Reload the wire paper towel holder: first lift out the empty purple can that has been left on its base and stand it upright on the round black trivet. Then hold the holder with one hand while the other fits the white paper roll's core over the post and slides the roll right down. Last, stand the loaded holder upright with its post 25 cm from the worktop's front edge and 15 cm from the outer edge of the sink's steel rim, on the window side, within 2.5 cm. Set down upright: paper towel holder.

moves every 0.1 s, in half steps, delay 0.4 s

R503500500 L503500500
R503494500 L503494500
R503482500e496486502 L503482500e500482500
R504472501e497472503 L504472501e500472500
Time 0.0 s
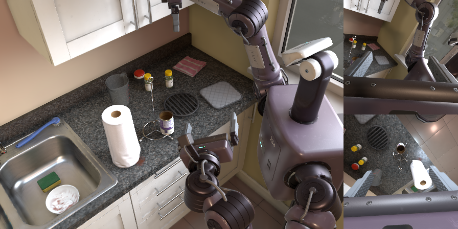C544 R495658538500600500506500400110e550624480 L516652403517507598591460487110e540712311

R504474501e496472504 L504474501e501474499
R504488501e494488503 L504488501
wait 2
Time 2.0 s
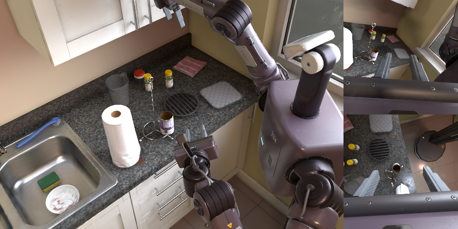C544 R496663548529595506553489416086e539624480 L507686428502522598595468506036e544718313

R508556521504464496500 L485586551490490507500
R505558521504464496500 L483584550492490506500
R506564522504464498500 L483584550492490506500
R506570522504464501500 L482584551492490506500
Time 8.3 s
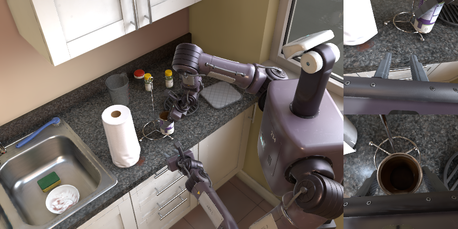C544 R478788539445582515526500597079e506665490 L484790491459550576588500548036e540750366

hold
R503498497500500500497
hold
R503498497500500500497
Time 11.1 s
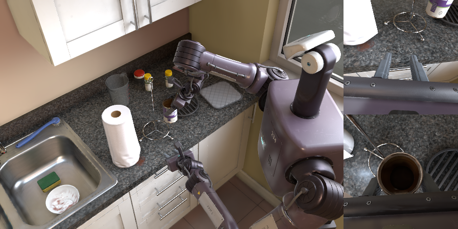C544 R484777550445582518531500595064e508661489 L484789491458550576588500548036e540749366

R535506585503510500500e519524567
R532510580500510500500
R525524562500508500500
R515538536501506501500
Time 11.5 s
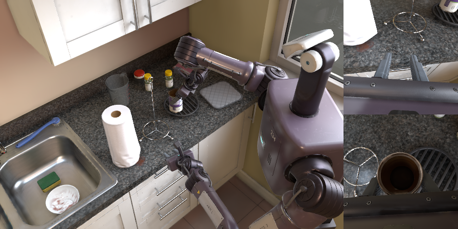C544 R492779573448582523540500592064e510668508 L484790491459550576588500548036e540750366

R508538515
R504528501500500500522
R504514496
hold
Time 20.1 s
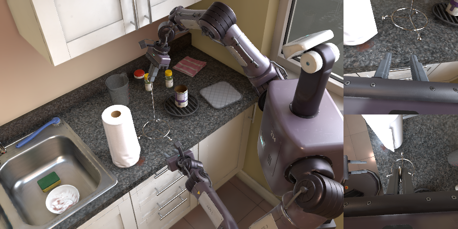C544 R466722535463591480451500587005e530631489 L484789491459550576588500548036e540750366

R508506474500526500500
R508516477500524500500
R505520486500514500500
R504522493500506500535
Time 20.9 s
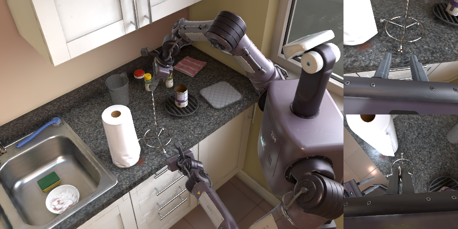C544 R468726524458591496490500599005e533629470 L484790491459550576588500548036e540750366

hold
hold
hold
hold
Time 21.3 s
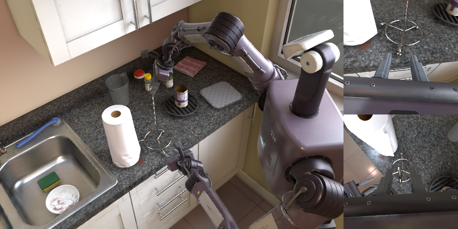C544 R468727525458591496490500600040e533629470 L484790491459550576588500548036e540749366

hold
hold
R504474496
R501450496500498500530e521486501
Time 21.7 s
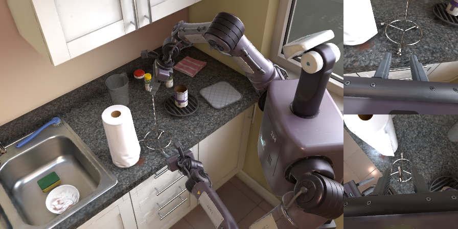C544 R468727525458591496490500600040e533629470 L484790491459550576588500548036e540749366

R494440489500488500500e521484506
R487444482501478499500e513490512
R480462478501470499500
R475482474501466499500
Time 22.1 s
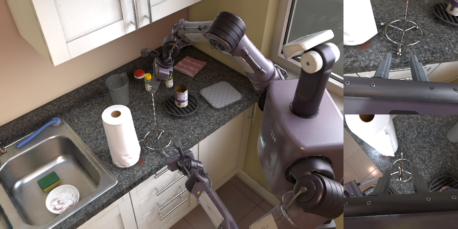C544 R468724525458591496490500600040e534629470 L484790491459550576588500548036e540750366

R474496473501464499500
R475500471500464500500
R475500471500464500500
R478502471501466499500
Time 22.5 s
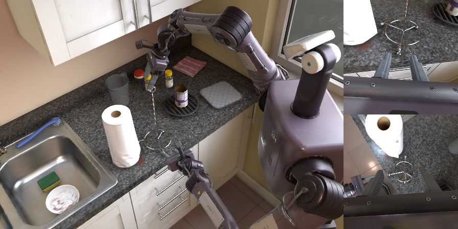C544 R464714521460591489472499596070e537626472 L484789491458550576588500548036e540750366

R475504471501466499500
R474508470501464499500
R472512471500464500500
R474514470500464500500
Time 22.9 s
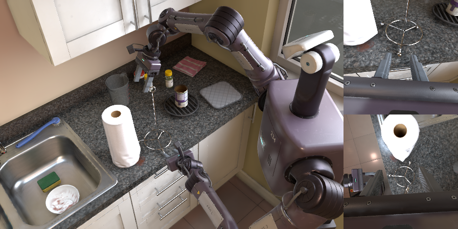C544 R457714515466592479447499585070e533628477 L484790491459550576588500548036e540750366

R474516470501464499500
R472520468501466499500
R472520471500466500500
R477518472500468500500
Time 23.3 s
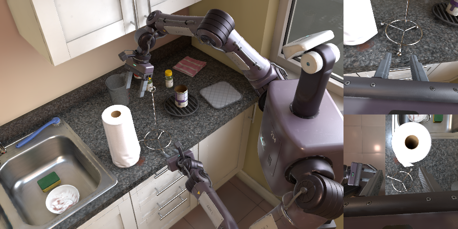C544 R451717509474592471426500567070e528633482 L484790491458550576588500548036e540750366

R482514478501476499500
R488508483500484500500
R495502490500492500500
hold
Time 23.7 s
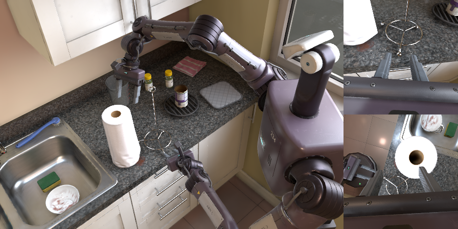C544 R444721503483593466410500544070e521640487 L484790491458550576588500548036e540750366

R506498497
hold
hold
hold
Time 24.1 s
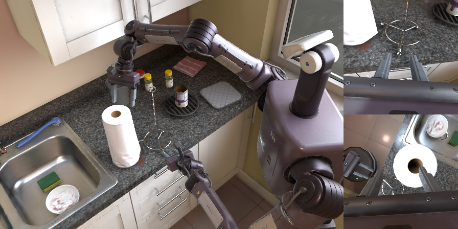C544 R441723501488593465406501535070e517645491 L484790491459550576588500548036e540750366

hold
R506500497
R506500497
hold
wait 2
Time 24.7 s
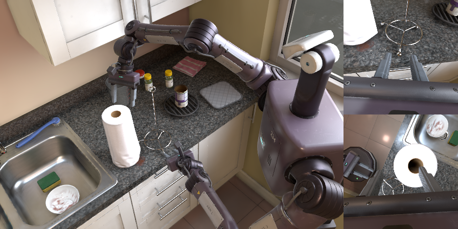C544 R441723501487593465406501535070e517645491 L484790491459550576588500548036e540750366

Le486488500
Le474480498
R504508496 L499502501e475480504
R504528493 L492514514
R505544489e487516493 L485526527
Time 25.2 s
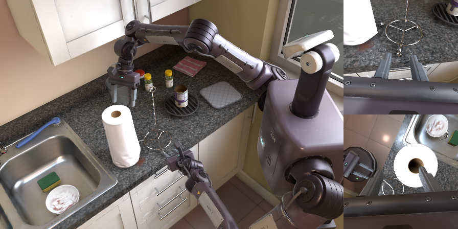C544 R441724500487593465406501535070e517645491 L484790491459550576588500548036e540750366

R504554487e486520492 L483536539
R502554489 L480540539
R501546490 L483538533
R503536491 L488532524
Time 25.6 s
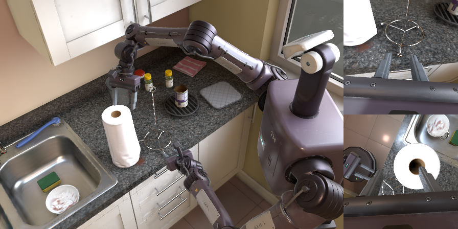C544 R442728500487593465406501535070e516646490 L482792494458550576588500548036e536746367

R501526493 L493526516500502500500
R501520496 L497520509
R500508497
hold
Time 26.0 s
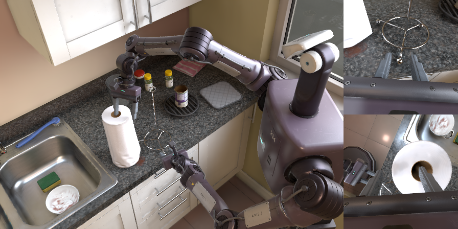C544 R441739498488593465406501535070e513649487 L478801502459550576588500548036e536745380

hold
R504498498501500501497 L501498496500498500497
hold
hold
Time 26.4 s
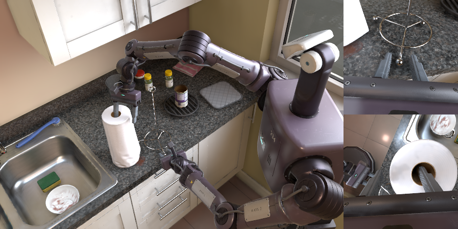C544 R440743498487593465406501535070e512652486 L477805504459550576588500547036e537744386

hold
R503498497500500500497 L503498500500500500497
hold
R506498497500500500497 L503496497500500500497
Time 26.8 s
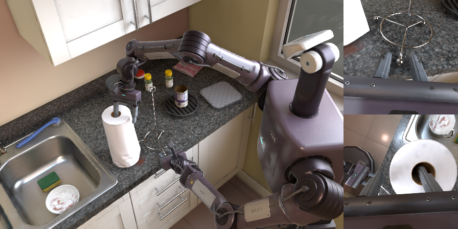C544 R441743498487593465406500535070e512652486 L477805504459550576588500548036e537745386

hold
R503498497500500500497 L501498496500500500497
R503498497
R503498497500500500497 L503498500501500501497
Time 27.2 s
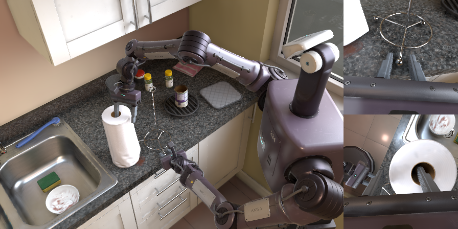C544 R440743498487593465406500535061e512652486 L477805504459550576588500548028e537744386

hold
R506498497500500500497 L503498497500500500497
R506498497
R503498497500500500497 L503496497500500500497
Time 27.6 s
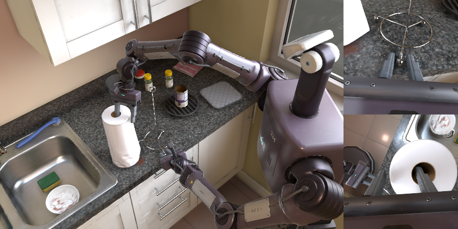C544 R441743498487593465406500535055e512652486 L476805504459550576588500548022e537744386

R503498497
R504498498500500500497 L503498497500500500497
hold
R504498498500500500497 L503498497500500500497
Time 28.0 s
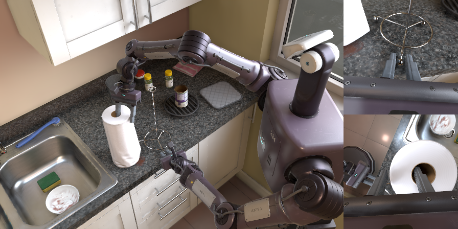C544 R441743498487593465406500535049e512652486 L477805504459550576588500548016e537744386

R504498496
R504498496501500501497
hold
hold
hold
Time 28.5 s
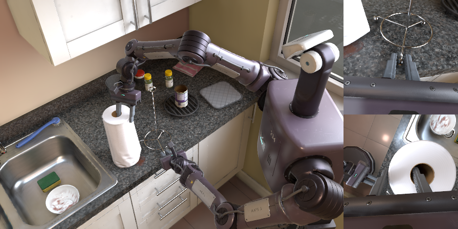C544 R441743498488593465406501535046e512652487 L477805504459550576588500548016e537744386

hold
hold
R503498497499500501500
hold
hold
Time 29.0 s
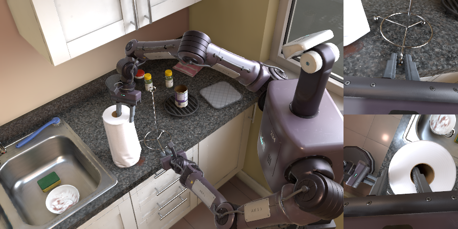C544 R441743498487593465406500535046e512652486 L477805504459550576588500548016e537744386

hold
hold
hold
hold
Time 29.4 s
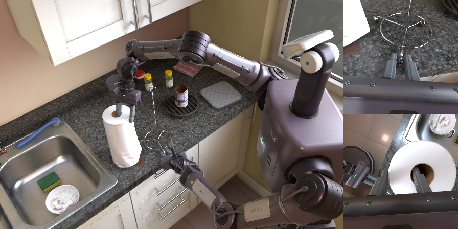C544 R441743498487593465406500535046e512652486 L477805504459550576588500548016e537744386

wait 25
R503478497
R504456496
R507434496500506500500
R511422494500514500500
R517416491500524503500
R521418487500530503500e543446477
R521424487500534500500
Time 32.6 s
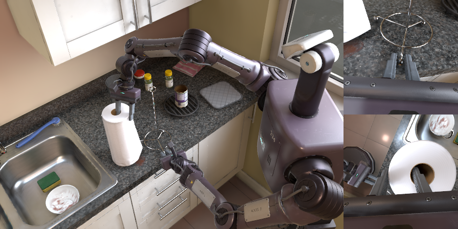C544 R440739498487593465406500535045e513650486 L477805504459550576588500548016e537745386

R522428488500536500500
R521430489500536500500
R522428488499536501500e536474462
R522424488500536503500
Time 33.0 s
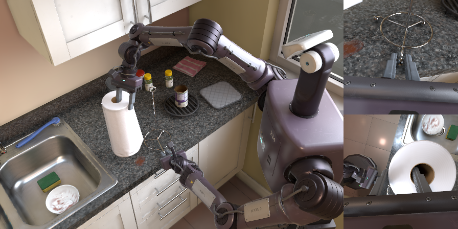C544 R443722496481593468414500550045e521638482 L477805504459550576588500548016e537745386

R522420488501534501500
R522414488500536500500
R522412491500536500500
R522408491501534501500
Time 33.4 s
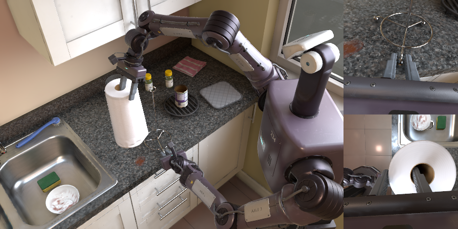C544 R447706494473593474431500573045e532630473 L477805504459550576588500548016e537745386

R522406488500534503500
R522406488499534501500
R522404491499534501500
R524406495499532501500e522488515
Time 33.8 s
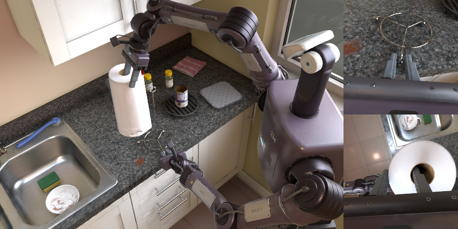C544 R452688492466593483454500589045e543624467 L477805504459550576588500548016e537745386

R526412502500532500500e516488524
R529430525500528500497e518488533
R531450546497522503500
R532474560497514503500
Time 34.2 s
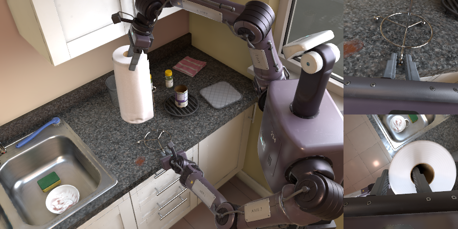C544 R456667491462592492479500598045e553619466 L477805504459550576588500548016e537745386

R527490564499508501500
R525500562497504500500
R524502556497504500500
R520500543
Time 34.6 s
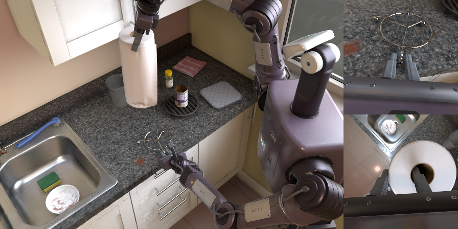C544 R462652496461592500500501600045e558617472 L477805504459550576588500548016e537744386

R516498529500502500500
R510498512
hold
hold
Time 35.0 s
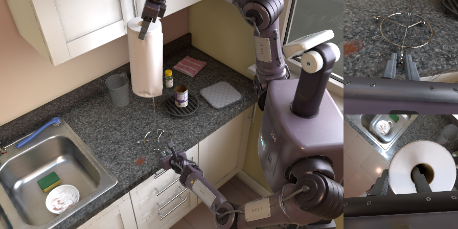C544 R467652511461592499505503600045e560616478 L477805504459550576588500548016e537744386

hold
hold
hold
hold
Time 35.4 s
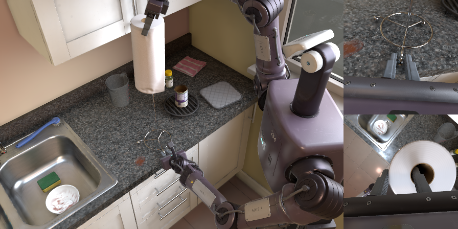C544 R469652515461592499506504600045e560616479 L477805504459550576588500548016e537744386

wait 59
R503510497504500498500
R503524497506500497500
R501530496
R503528497
R504528498
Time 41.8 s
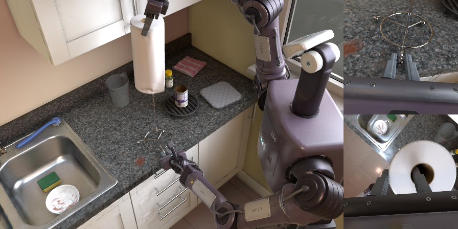C544 R469652515461592499506503600045e560616479 L477805504459550576588500548016e537744386

R506530497
R506538497
R503548497501498499500
R503556497501496499500
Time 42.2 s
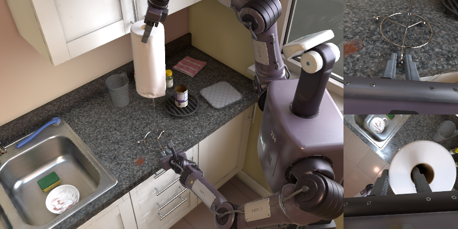C544 R468659515463593501506501600045e557617473 L477805504459550576588500548016e537744386

R504560496500496500500
R506564497500496500500
R507568498500494500500e484510488
R506570500501494499500e496502499
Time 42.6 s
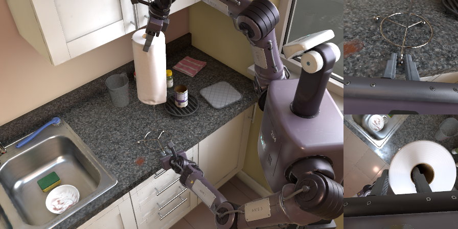C544 R468671515463593501504501600045e553619466 L477805504459550576588500548016e537744386

R507572498501494499500e496500504
R507572496500494500500e490504505
R505572491501494501500e483506503
R504570490503494500500e482508502
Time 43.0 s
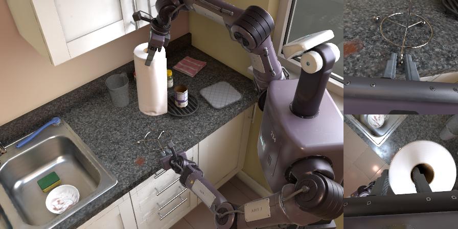C544 R468687515463593499500501600045e551621462 L477805504459550576588500548016e537744386

R505566489504494498500e483506503
R505562489507494498500e484506502
R505556489508494500500e489506500
R505552489508496500500e489504503
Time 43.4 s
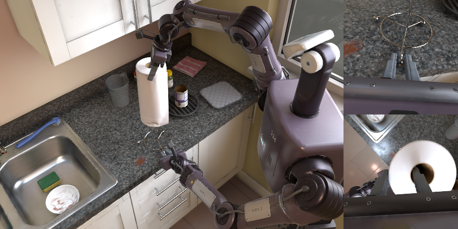C544 R469702514463593497496501600045e549622462 L477805504459550576588500548016e537744386

R503546491506498500500e482508502
R503540494e476512502
R504538496501500499500e475512504
R503536497e473510505
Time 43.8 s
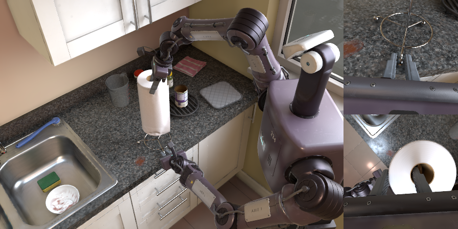C544 R469716512463593500491496600045e547623462 L477805504459550576588500548016e537745386

R504536498
R504534498e470518499
R503530500e472518501
R503526503499500501500e473514511
